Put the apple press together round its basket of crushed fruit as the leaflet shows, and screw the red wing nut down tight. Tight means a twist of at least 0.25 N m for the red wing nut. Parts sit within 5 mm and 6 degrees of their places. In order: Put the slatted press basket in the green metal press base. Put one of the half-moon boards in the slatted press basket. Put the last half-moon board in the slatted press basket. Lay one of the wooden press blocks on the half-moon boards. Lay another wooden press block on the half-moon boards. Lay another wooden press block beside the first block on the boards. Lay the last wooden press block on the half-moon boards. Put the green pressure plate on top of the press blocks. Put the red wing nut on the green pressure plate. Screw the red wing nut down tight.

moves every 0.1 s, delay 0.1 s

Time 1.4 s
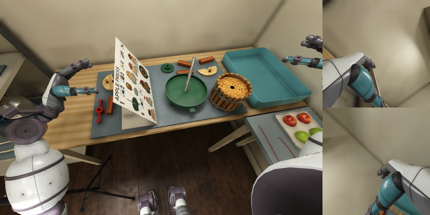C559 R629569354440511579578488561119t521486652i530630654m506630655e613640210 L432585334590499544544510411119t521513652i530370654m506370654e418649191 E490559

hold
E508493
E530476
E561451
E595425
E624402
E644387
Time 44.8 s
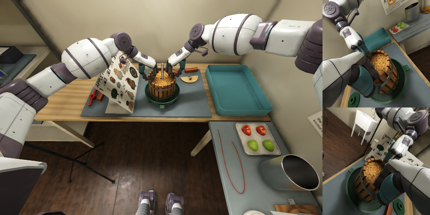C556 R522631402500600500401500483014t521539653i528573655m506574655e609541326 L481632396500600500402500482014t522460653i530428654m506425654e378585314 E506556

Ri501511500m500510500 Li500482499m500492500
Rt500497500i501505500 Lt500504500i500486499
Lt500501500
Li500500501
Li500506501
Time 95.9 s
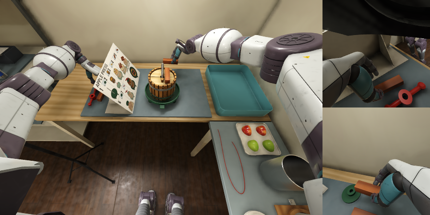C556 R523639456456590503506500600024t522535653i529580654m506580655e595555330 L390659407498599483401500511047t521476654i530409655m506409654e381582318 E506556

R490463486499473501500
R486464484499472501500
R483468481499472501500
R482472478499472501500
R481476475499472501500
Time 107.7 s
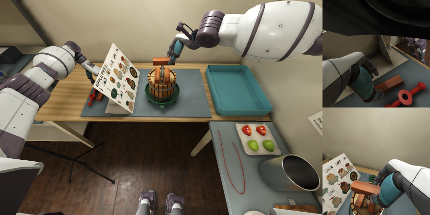C556 R513596390455589501501499600024t521533653i530578654m505578654e637534306 L390659407498599483401500511047t521476654i530409655m506409654e381582318 E506556

R498531508
R499517513499499500500
R500505508
hold
hold
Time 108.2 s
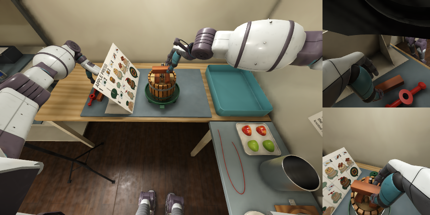C556 R512608391455589499500501600024t521533653i530578654m505578654e635540307 L390659407498599483401500511047t521476654i530409655m506409654e381582317 E506556

hold
hold
R499508502500501501500
R499515502
R499519502500501501500
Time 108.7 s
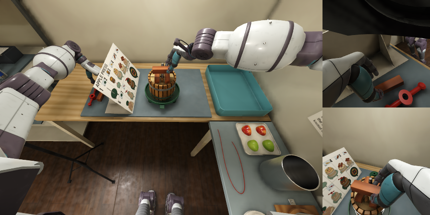C556 R512609391454589500500500600024t521533653i530578654m505578654e635541307 L390659407498599483401500511047t521476654i530409655m506409654e381582318 E506556

R500516501
R500515500e498507501
R500512500e499504501
R500507500
hold
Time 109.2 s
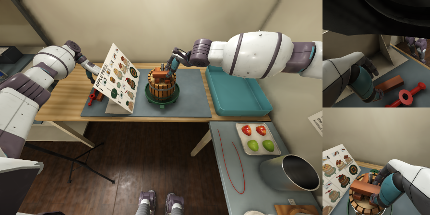C556 R511617392454589500501500600024t521533653i530578654m505578654e634546308 L390659407498599483401500511047t521476654i530409655m506409654e380582318 E506556

hold
hold
hold
Rt501510498i499493498m501497499
Rt499500500i500499500m500499500
Rt500499500i500501500m500501500
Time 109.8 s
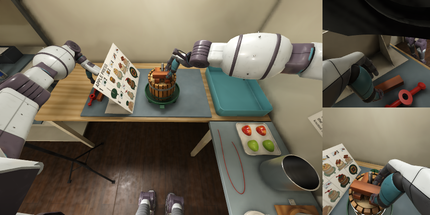C556 R512618392454589500501500600025t521533653i530578654m506579654e634547308 L390659407498599483401500511047t521476654i530409655m506409654e380582318 E506556

hold
Rt501500500i500501500m500501500
Ri500501500m500501500
Rt500496500i500506500m500506500
Rt500495500i500507500m500507500
Rt500496500
Rt500500499
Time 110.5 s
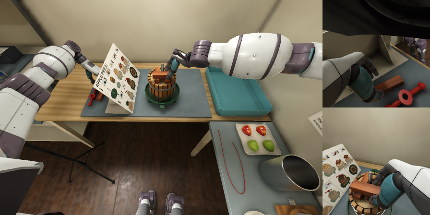C556 R512618392454589500501500600036t521528653i530584655m505585655e634547308 L390659407498599483401500511047t521476654i530409655m506409654e380582318 E506556

Rt500502500
hold
hold
Rt500501500
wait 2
R500487500
R502473501501500499500 L499500501
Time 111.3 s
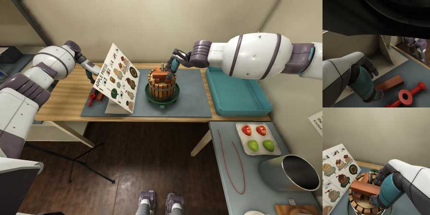C556 R512618392454589500501501600038t522529653i530587655m505587655e634547308 L390659407498599483401500511047t521476654i530409655m506409654e380582318 E506556

R509460507503498496500e504473497
R519459512506497492500e504466495
R530464520509495487500
R538472524512494484500
R542479527513495483500
